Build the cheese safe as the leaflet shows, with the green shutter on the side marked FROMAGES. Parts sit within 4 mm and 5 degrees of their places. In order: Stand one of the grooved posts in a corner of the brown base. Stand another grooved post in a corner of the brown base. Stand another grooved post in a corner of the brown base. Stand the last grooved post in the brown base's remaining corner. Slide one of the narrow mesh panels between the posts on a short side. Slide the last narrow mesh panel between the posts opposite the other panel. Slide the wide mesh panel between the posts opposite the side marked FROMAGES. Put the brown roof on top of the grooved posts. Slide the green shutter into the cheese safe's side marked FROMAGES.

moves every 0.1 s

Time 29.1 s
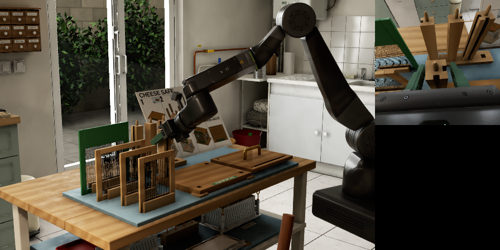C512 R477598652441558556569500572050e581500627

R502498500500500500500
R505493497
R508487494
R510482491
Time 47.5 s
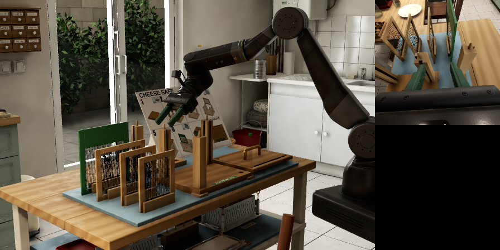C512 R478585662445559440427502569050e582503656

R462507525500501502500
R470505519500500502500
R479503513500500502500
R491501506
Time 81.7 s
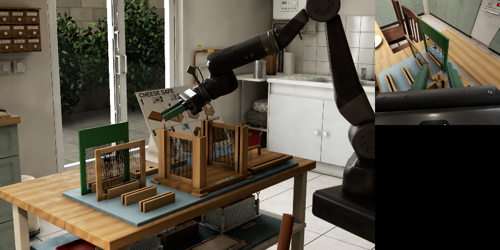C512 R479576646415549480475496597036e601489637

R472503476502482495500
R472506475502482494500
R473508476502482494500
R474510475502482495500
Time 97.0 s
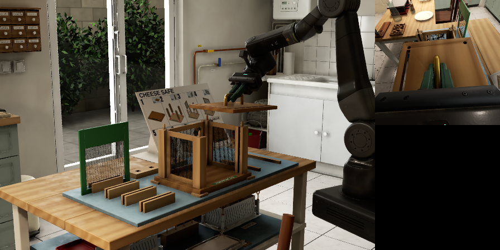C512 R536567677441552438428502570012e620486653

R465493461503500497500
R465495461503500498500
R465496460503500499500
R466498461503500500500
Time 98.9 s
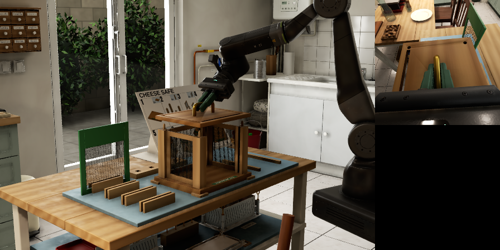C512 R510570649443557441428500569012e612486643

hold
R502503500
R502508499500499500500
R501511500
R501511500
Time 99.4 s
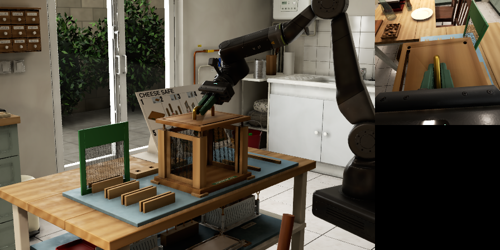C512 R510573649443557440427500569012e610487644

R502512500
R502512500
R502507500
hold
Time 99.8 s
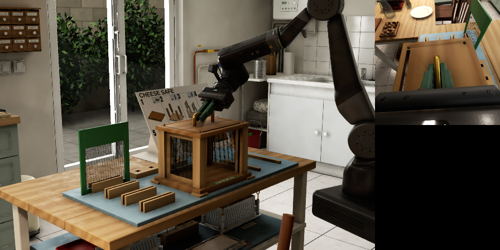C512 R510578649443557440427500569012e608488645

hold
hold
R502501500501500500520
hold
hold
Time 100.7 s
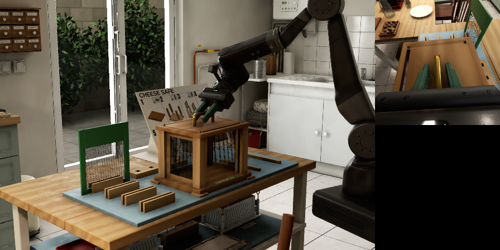C512 R510578648444557441428500569032e608488645

R504489503
R505483505
R506480505
R502480504500500500504
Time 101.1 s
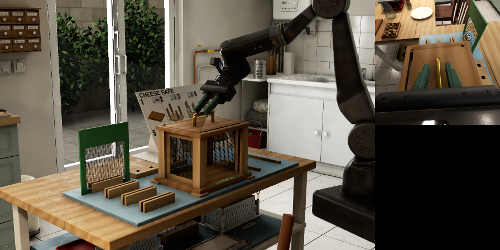C512 R512572650444557441428500569032e611486644

R493482502
R480486498500499500500
R466489495
R456493492500499499500
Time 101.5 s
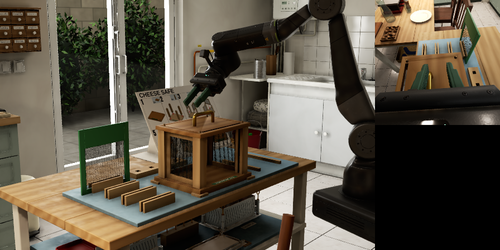C512 R501566650444558440427500568036e608487644

R452497491501499498500
R451501491
R451504491501500499500
R451506491502500499500
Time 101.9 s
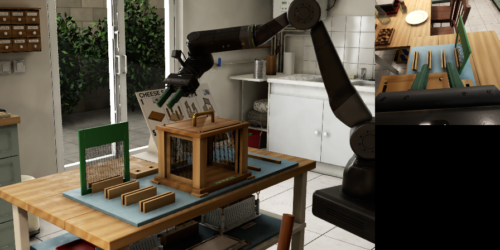C512 R479567646447561440426501567036e592495645

R452506491502500499500
R452506491502501499500
R452507491502501499500
R453507491
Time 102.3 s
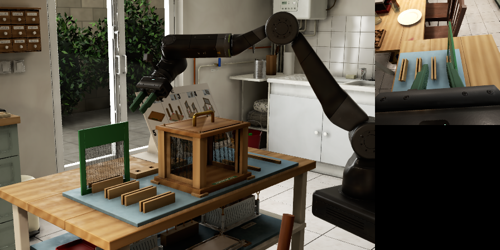C512 R458570642449564442426501567036e575506645

R454507491501502500500
R461506492501502500500
R471504493501502501500
R483501496
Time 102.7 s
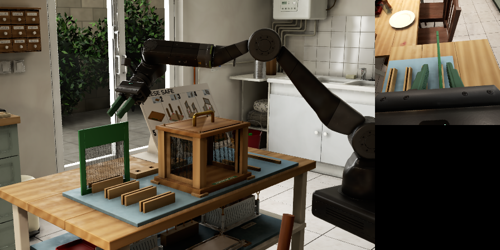C512 R442573639447564444428500569036e562518643

hold
hold
hold
R501499500
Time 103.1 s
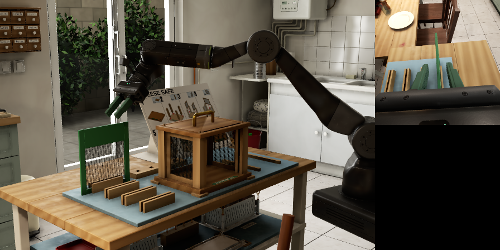C512 R441573639447564445428500569036e561519643

R500501499
R495507493
R490513487
R486518483
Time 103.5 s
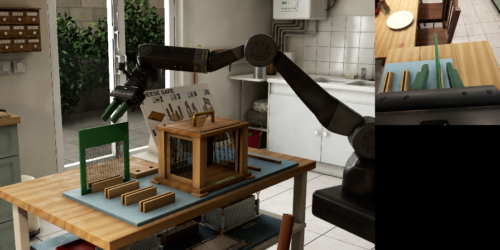C512 R438576636447564445428500569036e559522642

R485518483
R487516484
R490513487
R495506492
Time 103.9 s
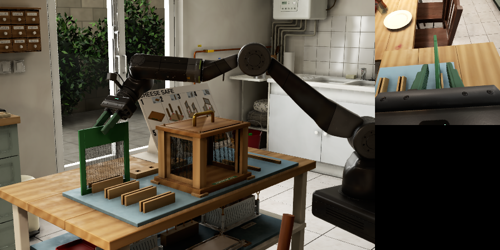C512 R432584629447564445428500569036e553529639

hold
hold
R502499500500500500464
hold
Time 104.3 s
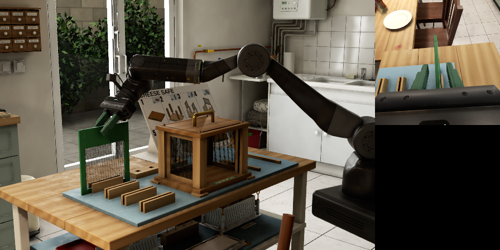C512 R432585629447564445428500569036e553529639

hold
hold
R502498500
hold
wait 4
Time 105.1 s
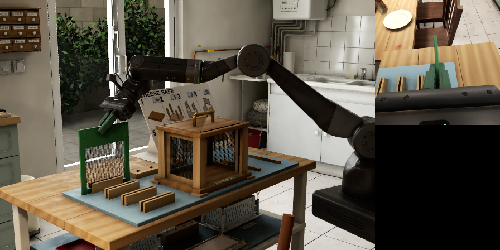C512 R432585629447564445428500569006e553529639

hold
R501497499
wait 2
R502499500
R502498500
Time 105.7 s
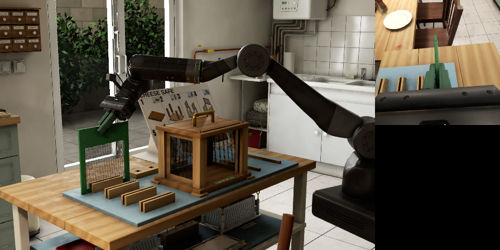C512 R432584629447564445428500569006e553529639

R502491500
R502483500
R502476500
R503471500
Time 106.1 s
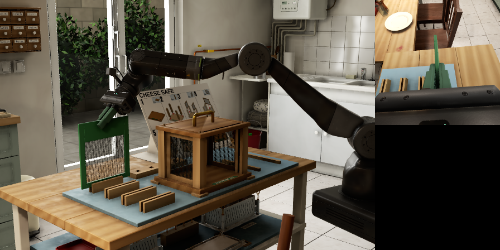C512 R432579629447564445428500569006e554528639

R511463501502500501500
R521458504503499501500
R530454506504498501500
R536456508504497501500
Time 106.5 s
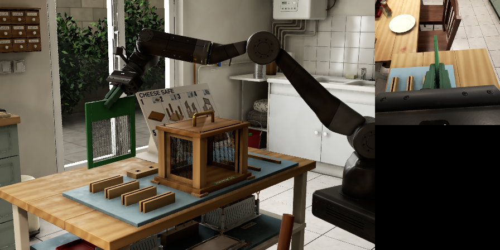C512 R439562631447566446427497568006e561518638

R539458508504498503500
R541459508505498504500
R543461507505498504500
R544462507505499503500
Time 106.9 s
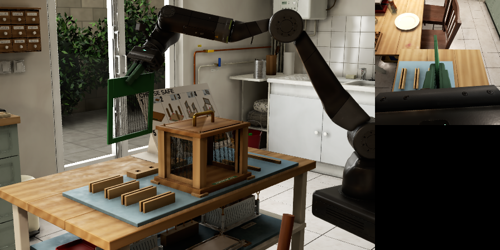C512 R456545634445566449425488566006e579502638

R545464506503499503500
R547466504502499503500
R549469502500500501500
R551471501499501500500
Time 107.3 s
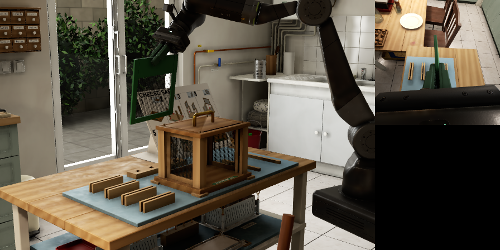C512 R476530636443566451426484565006e599490636

R552475500497501499500
R554478499496501498500
R556484499496501497500
R557491499496501497500
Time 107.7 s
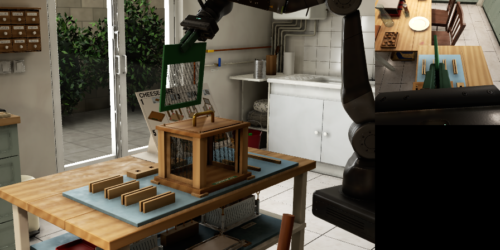C512 R498521636443564449427489567006e620483634

R557502499495501496500
R554513499495501495500
R544521500496501495500
R531524500
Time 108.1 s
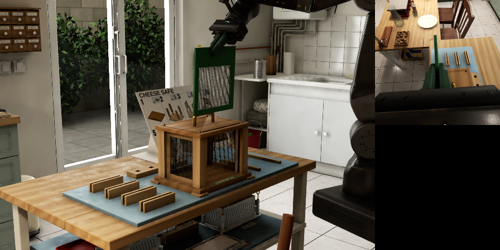C512 R521526635446564445428498569006e638481630

R516520500499500498500
R505514500
R500508501
hold
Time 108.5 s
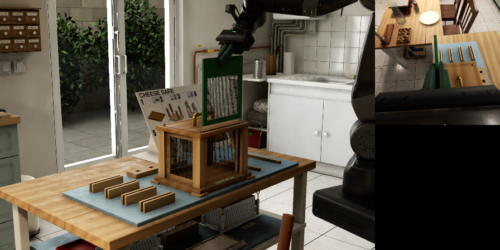C512 R524532635447564445428500569006e640481629

hold
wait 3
R500500501
hold
hold
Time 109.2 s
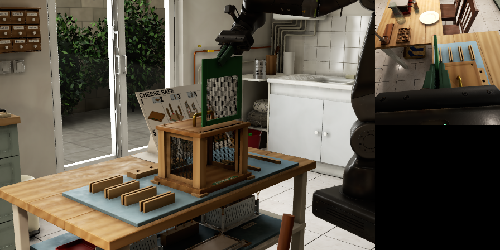C512 R524533636447564445428500569006e640481630

hold
R500505500
R500511499
R500514499
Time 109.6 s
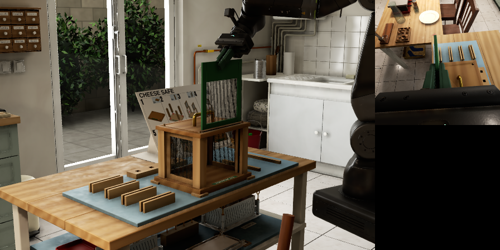C512 R524536635447564445428500569006e639481630

R501512500
R501512501
R501511501
R501506500
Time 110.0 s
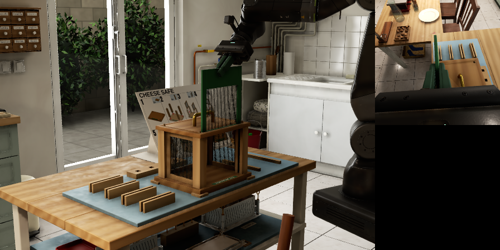C512 R524541635447564445428500569006e638481630

hold
hold
hold
R501511500
R501525500
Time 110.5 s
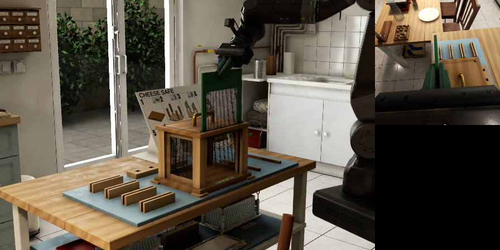C512 R524544635447564445428500569006e638481630

R500538501
R500546501
R501551501
R501550500
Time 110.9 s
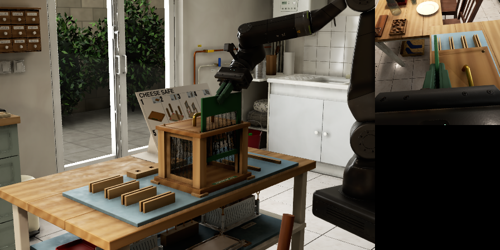C512 R524565635447564445428500569006e631481632

R501545500
R502538500
R502526501
R501515501
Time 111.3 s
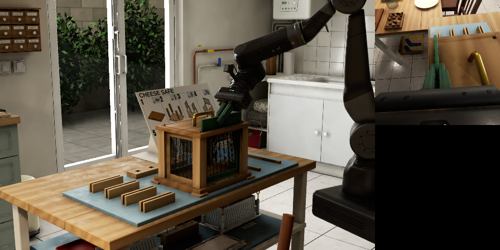C512 R524579636447564445428500569006e622483636

R501507500
hold
hold
R501501500500499500520
hold
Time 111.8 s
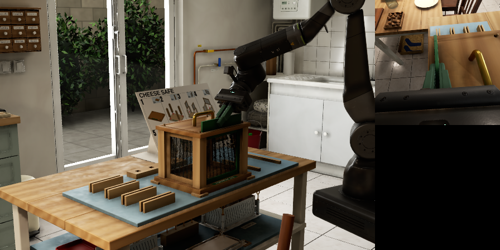C512 R524580635447564445428500569006e621483636

hold
R501501500500500500500
hold
hold
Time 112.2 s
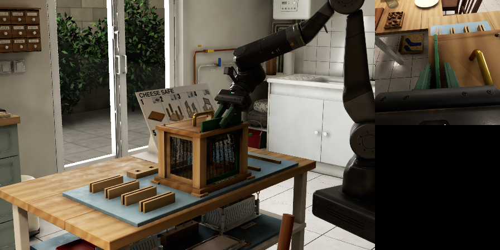C512 R524580635447564445428500569026e621483636

R502494502
R505484505
R509472509500500500540
R514463514500500500540
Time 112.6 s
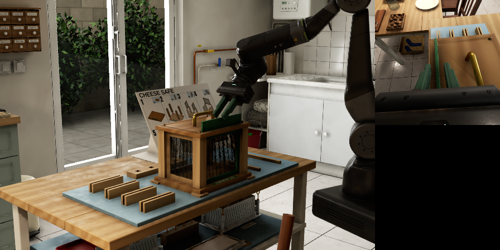C512 R526572638447564445428500569026e626482635

R519458518500500500540
R521457521500500500540
R519462519500500500521
R515471515
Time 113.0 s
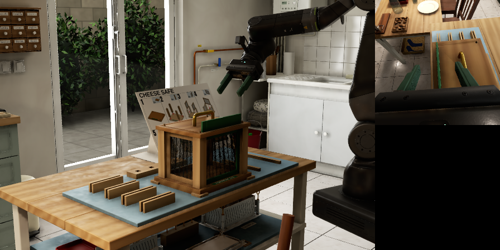C512 R534555646447564445428500569070e637481631

R509482509
hold
hold
R500500500
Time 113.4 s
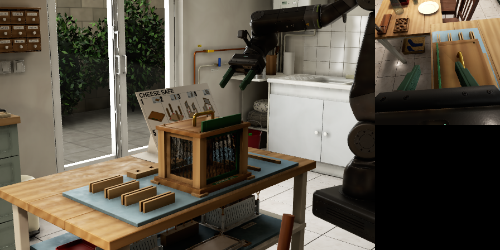C512 R536552648447564445428500569070e639481630

hold
hold
hold
hold
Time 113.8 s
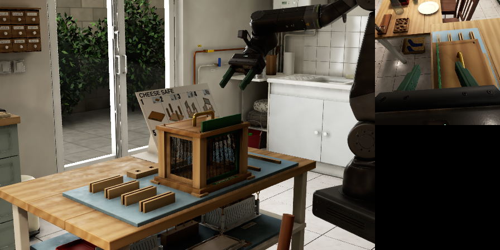C512 R536552648447564445428500569070e639481630

hold
hold
hold
hold
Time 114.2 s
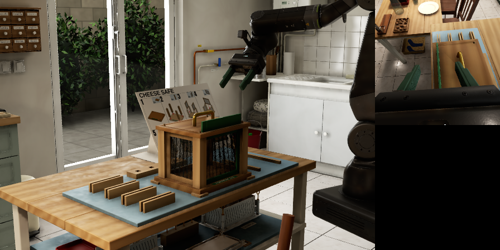C512 R536552648447564445428500569070e639481630

done
